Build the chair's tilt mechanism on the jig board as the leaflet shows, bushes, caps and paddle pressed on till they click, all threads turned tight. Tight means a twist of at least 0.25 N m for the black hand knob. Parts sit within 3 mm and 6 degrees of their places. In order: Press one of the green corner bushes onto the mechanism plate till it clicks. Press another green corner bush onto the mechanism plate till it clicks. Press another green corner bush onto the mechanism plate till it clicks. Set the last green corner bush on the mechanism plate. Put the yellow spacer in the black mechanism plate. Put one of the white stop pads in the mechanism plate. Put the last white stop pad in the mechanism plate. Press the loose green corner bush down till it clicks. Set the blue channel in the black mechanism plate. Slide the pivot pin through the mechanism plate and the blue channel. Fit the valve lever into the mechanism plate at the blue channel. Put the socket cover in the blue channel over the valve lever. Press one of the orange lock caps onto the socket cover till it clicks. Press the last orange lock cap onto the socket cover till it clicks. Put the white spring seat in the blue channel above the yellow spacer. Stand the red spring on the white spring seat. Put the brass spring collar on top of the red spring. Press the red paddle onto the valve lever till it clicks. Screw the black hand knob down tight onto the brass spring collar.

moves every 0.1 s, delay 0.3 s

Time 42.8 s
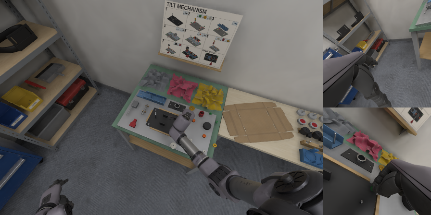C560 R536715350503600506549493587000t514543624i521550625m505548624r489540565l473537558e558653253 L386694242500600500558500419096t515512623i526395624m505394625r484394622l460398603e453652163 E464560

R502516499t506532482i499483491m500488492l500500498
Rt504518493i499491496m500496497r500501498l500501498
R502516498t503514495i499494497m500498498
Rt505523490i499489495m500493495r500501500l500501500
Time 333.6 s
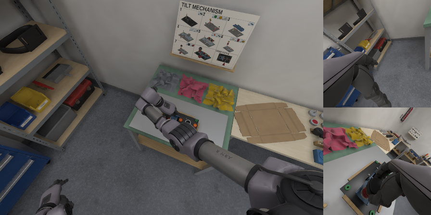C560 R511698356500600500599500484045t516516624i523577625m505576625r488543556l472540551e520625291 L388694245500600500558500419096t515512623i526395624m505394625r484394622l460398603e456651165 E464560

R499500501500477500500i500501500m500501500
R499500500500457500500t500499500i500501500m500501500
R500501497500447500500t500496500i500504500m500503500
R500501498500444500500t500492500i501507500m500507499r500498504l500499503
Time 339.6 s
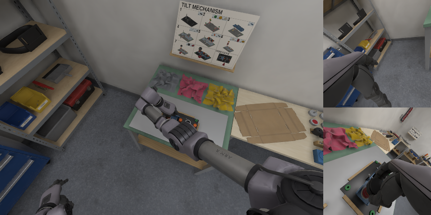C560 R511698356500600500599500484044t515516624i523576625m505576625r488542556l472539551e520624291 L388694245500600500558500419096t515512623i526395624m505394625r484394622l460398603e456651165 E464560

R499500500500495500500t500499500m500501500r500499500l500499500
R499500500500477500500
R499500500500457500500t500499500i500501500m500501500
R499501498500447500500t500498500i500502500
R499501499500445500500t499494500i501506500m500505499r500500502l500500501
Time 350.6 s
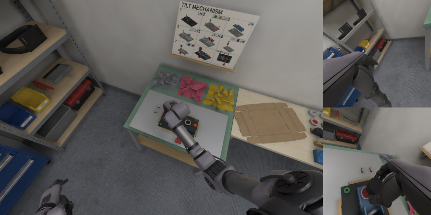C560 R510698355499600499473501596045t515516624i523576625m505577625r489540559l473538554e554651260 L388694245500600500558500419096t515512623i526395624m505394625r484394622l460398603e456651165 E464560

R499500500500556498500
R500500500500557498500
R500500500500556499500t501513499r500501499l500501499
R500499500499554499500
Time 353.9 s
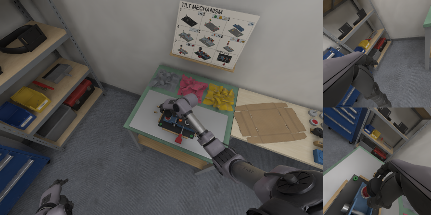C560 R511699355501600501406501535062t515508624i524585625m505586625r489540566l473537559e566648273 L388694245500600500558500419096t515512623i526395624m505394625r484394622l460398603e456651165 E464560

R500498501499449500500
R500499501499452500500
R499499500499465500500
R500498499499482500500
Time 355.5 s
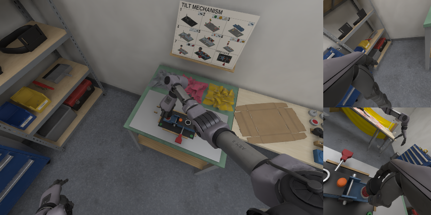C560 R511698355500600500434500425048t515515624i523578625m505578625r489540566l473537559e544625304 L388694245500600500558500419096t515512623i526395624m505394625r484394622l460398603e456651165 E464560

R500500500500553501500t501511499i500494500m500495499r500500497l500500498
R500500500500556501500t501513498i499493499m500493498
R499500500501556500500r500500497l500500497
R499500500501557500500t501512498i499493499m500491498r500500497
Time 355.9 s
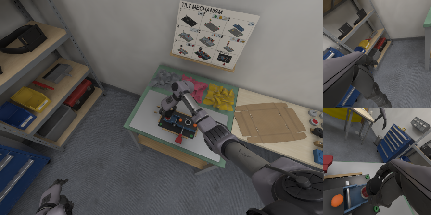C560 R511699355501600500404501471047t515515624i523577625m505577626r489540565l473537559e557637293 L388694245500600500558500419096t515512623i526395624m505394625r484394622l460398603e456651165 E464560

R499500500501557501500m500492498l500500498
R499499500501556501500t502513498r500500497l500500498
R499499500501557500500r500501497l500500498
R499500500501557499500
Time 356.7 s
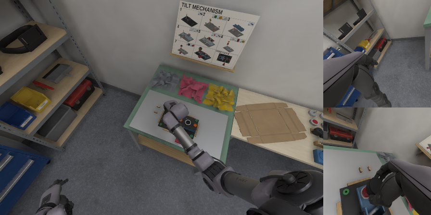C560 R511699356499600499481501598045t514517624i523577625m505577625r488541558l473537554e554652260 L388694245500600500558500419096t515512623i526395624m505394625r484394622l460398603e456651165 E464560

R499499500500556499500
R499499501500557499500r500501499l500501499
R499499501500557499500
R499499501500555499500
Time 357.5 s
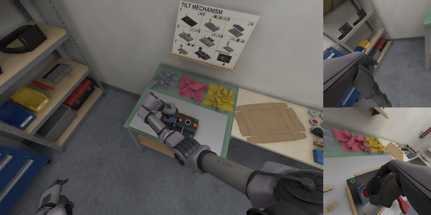C560 R511699356499600501599501511045t513517624i523576625m505577625r488543555l472539551e525635280 L388694245500600500558500419096t515512623i526395624m505394625r484394622l460398603e456651165 E464560

hold
R499499501
Rt501506499i500496500m500496499
Rt500499500i500499500m500499500
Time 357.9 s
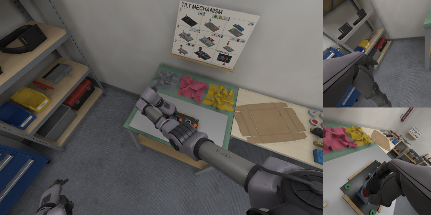C560 R511699356499600500599501484045t515517624i523577625m505577625r488543555l472540551e520624291 L388694245500600500558500419096t515512623i526395624m505394625r484394622l460398603e456651165 E464560

R499499501500499499500i500501500m500501500
Rt500499500
R499499501500488500500i500501500m500501500
R499500501500469501500t500499500i500501500m500501500
R500502498500455500500t500495500i500504500m500505500r500500501
R500501498500449500500t500493500i501506500m500508500r500498505l500499504
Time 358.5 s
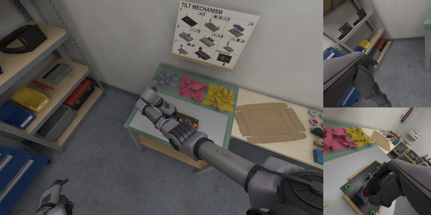C560 R511699356500600500599500484048t515515624i523579625m505579626r488543555l472540551e520624291 L388694245500600500558500419096t515512623i526395624m505394625r484394622l460398603e456651165 E464560

R500500499500448500500m500505500r500497506l501497505
R500500500501449500500r500497507l501498506
R500500499501448500500r500499506l500499504
R500500499501449500500l500500503
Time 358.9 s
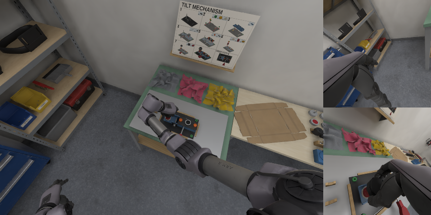C560 R510699356499600499591501542056t515511624i524583625m505584626r488542557l472540552e528639275 L388694245500600500558500419096t515512623i526395624m505394625r484394622l460398603e456651165 E464560

R500500499501448500500l500500502
R501500499500448500500
R501500499500447501500r500500501l500500501
R500500500500448501500
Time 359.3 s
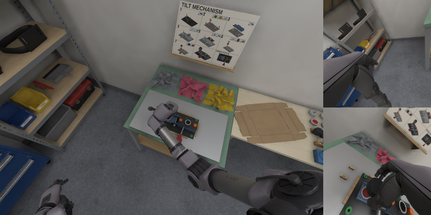C560 R510699356500600499537501593062t515508624i524585625m505586626r489540565l473538558e540649261 L388694245500600500558500419096t515512623i526395624m505394625r484394622l460398603e456651165 E464560

R500500500500449501500
R500500500500448501500
R501500500500449501500
R501499500499448501500
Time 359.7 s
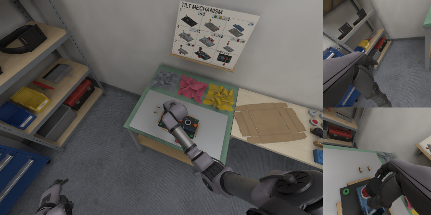C560 R510699355501600500462501593062t515508624i524585625m505586626r489540566l473538559e555652261 L388694245500600500558500419096t515512623i526395624m505394625r484394622l460398603e456651165 E464560

R500499501499448501500
R500499501499449501500
R501499500499448501500
R501499501498449500500
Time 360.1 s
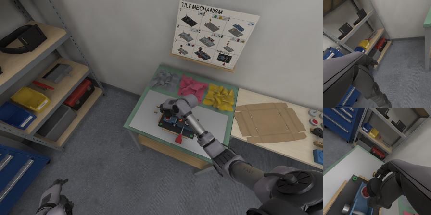C560 R511699355501600501408501539062t515508624i524585625m505586626r489540566l473538559e566648274 L388694245500600500558500419096t515512623i526395624m505394625r484394622l460398603e456651165 E464560

R500499500498460500500
R499498500499479501500
hold
hold
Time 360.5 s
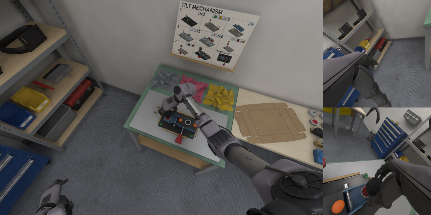C560 R511699355500600501403501475062t515508624i524585625m505586626r489540566l473538559e559638292 L388694245500600500558500419096t515512623i526395624m505394625r484394622l460398603e456651165 E464560

hold
R499500500t500504500i500496500m500496500
R500500500500501499500t500505500i499495500m500495500
R500500500500502499500t500505500i500495500m500495500
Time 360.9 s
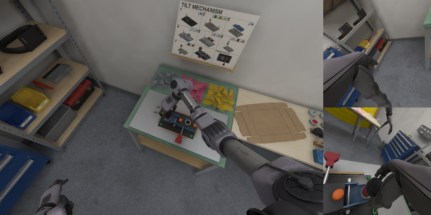C560 R511699355500600500414500449062t515508624i524585625m505586626r489540566l473538559e554634296 L388694245500600500558500419096t515512623i526395624m505394625r484394622l460398603e456651165 E464560

Rt500504500i500495500m500495500
R500500499500501500500t500504500i500495500m500494500
R500500500500504501500t500504500i500495500m500494500
R500501500500519500500t500499500i500495500m500500499
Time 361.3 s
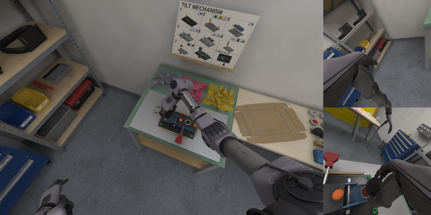C560 R511699355500600500413501450053t515512624i524581625m505581626r489540566l473538559e554634296 L388694245500600500558500419096t515512623i526395624m505394625r484394622l460398603e456651165 E464560

R500501500500536500500t501500500i500499500m500499499
R501501499500545500500t501513498i500494499m500494498r500500499l500500499
R500500499500547500500t503527495i499489498m500487497r500500497l500500497
R499500500500548501500t503536490i499483496m500482495
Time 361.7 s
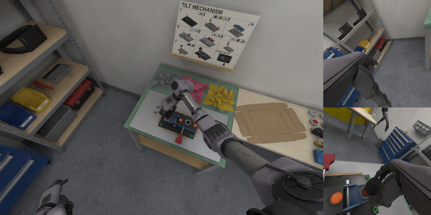C560 R511699356500600500408500462047t514514624i523576625m505577626r489540566l473538559e557637293 L388694245500600500558500419096t515512623i526395624m505394625r484394622l460398603e456651165 E464560

R499500501501548501500t504534491m500483495r500500497
R499500501501548500500t504535490i499482496m500482495r500500497l500500498
R499500501501548500500l500500498
R499500501501548500500r500500497l500500498
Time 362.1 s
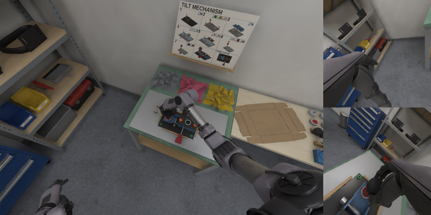C560 R511699355500600499404501529044t514516624i523575625m505576625r489540564l473538557e567646277 L388694245500600500558500419096t515512623i526395624m505394625r484394622l460398603e456651165 E464560

R499499501501546499500r500500497l500500498
R499499501501528499500
R500499501500510499500r500501498l500501498
R500499501500502500500
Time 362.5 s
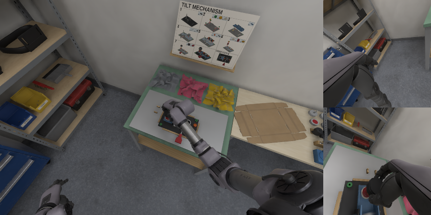C560 R510699355499600499447500585044t514516624i523575625m505576625r489540561l473538555e559651263 L388694245500600500558500419096t515512623i526395624m505394625r484394622l460398603e456651165 E464560

Rt505531492i499484497m500483495r500501498l500501498
Rt505535490i499483496m500482494r500501499
Rr500501499l500501499
Rr500502499
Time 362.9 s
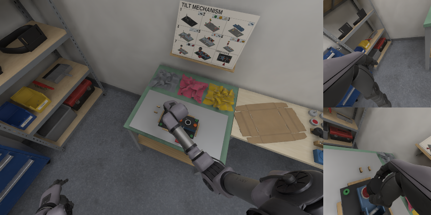C560 R510699355500600500470500595044t514516624i523575625m505576625r488540558l473538553e554652260 L388694245500600500558500419096t515512623i526395624m505394625r484394622l460398603e456651165 E464560

R500499501l500501499
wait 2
R500499502500523500500
R500499502500543500500
R499499501501532499500t504532492i499484497m500484495
R500499501t506533491m500483495
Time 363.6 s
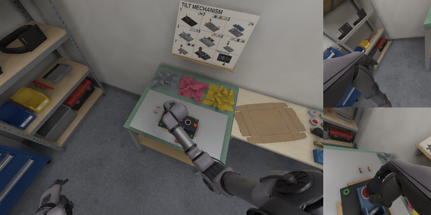C560 R510699355500600500470500595044t514516624i523575625m505576625r488543556l472540550e554652260 L388694245500600500558500419096t515512623i526395624m505394625r484394622l460398603e456651165 E464560

R501499501500502500500t507535490i499483496m500482494
hold
R500499501
R500499501500504500500
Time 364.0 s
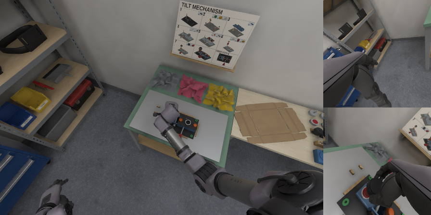C560 R510699356500600500511500599044t513516624i523575625m505576625r488543556l472540550e546650259 L388694245500600500558500419096t515512623i526395624m505394625r484394622l460398603e456651165 E464560

R500499501500524500500
R500499501500541500500
R499499501501531499500t504532492i499484497m500484495
Rt505533491m500483495
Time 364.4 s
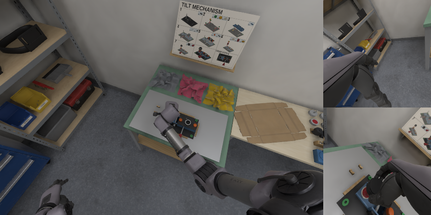C560 R510699356500600500513500599044t515516624i523575625m505575625r488543556l472540550e545650259 L388694245500600500558500419096t515512623i526395624m505394625r484394622l460398603e456651165 E464560

R500499500500502500500t506535490i499483496m500482494
hold
R501499501500504500500
R501499501500524500500
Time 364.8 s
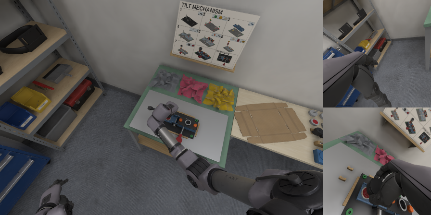C560 R510699356500600500550500586043t514516624i523574626m505576625r488543556l472540550e538648263 L388694245500600500558500419096t515512623i526395624m505394625r484394622l460398603e456651165 E464560

R500499501500541500500
R500499501500530499500
R501499499500512499500
hold
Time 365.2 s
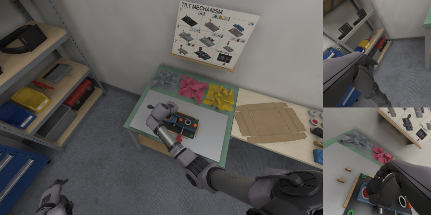C560 R510699356499600500563500578043t514516624i523574625m505575625r488543556l472540550e535646265 L388694245500600500558500419096t515512623i526395624m505394625r484394622l460398603e456651165 E464560

R501499499
R500499499499504500500
R501499499499517500500
R501499499500529500500t508534490
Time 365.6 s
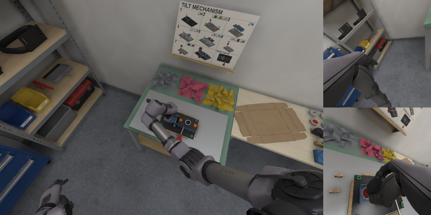C560 R510699356500600501581500559042t513517624i523574625m505576625r488543556l472540550e531643270 L388694245500600500558500419096t515512623i526395624m505394625r484394622l460398603e456651165 E464560

R501499499500523499500
hold
hold
hold
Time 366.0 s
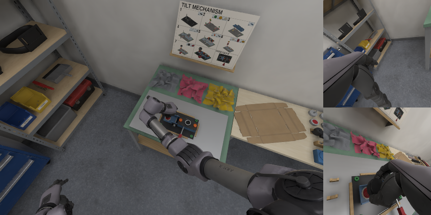C560 R510699356499600501592500539042t513517624i523573625m505576625r488543556l472540550e527639276 L388694245500600500558500419096t515512623i526395624m505394625r484394622l460398603e456651165 E464560

R500499499500514500500
R501499499500525500500
R500499499499518500500
R500499498499507500500
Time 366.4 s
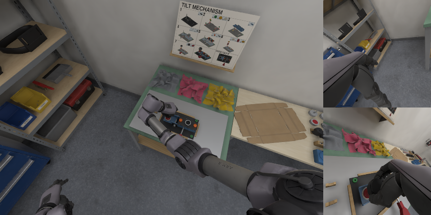C560 R510699357500600500594500533042t514517624i523573625m505576625r488543556l472540550e526637278 L388694245500600500558500419096t515512623i526395624m505394625r484394622l460398603e456651165 E464560

Rt510533490i499486496m500480493
hold
R500499498500504500500
R500499498500514500500
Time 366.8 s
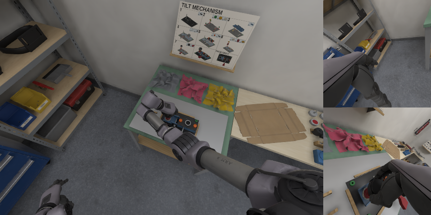C560 R511699357500600500599500511041t513518624i523572625m505576625r488543556l472540550e523632284 L388694245500600500558500419096t515512623i526395624m505394625r484394622l460398603e456652165 E464560

R500499498499523500500
R499499498499518500500
hold
R499499497499503500500
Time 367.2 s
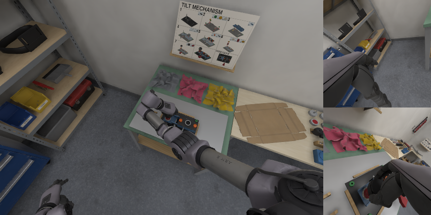C560 R511699357500600501600500503041t514518624i523573625m505576625r488543556l472540550e522630286 L388694245500600500558500419096t515512623i526395624m505394625r484394622l460398603e456651165 E464560

hold
hold
Rt508525494i499489498m500484495
Rt503509499i500496500m500495499
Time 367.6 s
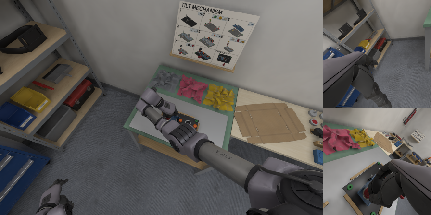C560 R511699357500600500599500489041t513518624i523572625m505576625r488543556l472540550e520625290 L388694245500600500558500419096t515512623i526395624m505394625r484394622l460398603e456651165 E464560

Rt500499500i500501500m500501500
hold
hold
Rt500500499i500500499m500501500
Rt500498500i500502500m500502500
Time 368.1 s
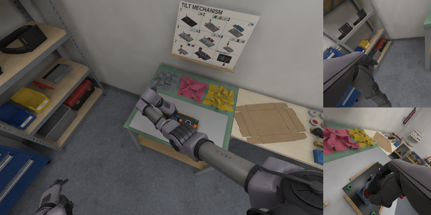C560 R511699357500600500599500488045t513516624i523574626m505578626r488543556l472540550e520625291 L388694245500600500558500419096t515512623i526395624m505394625r484394622l460398603e456651165 E464560

Rt501493500i501506500m500506500r500499503l500499503
Rt501491500i501510500m500509499r500499505l500499504
Rt501494501i501511500m500506500r500499505l500499504
R500500500t501498500i501505500r500499505l500499505
Rm500499500r500499505l500499504
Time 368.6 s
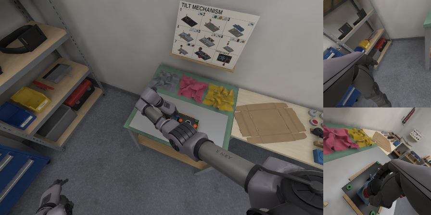C560 R511698356500600500599500487051t514513624i523578625m505581626r488543556l472540551e520625291 L388694245500600500558500419096t515512623i526395624m505394625r484394622l460398603e456651165 E464560

Ri500498500r500499504l500499504
Rr500499503
hold
hold
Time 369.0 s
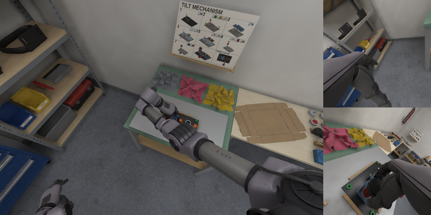C560 R511698356500600500599500487064t515508624i524587625m505587626r489541562l473538556e520625291 L388694245500600500558500419096t515512623i526395624m505394625r484394622l460398603e456651165 E464560

hold
hold
R500501500
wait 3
R500489500t500501500i500499500m500499500
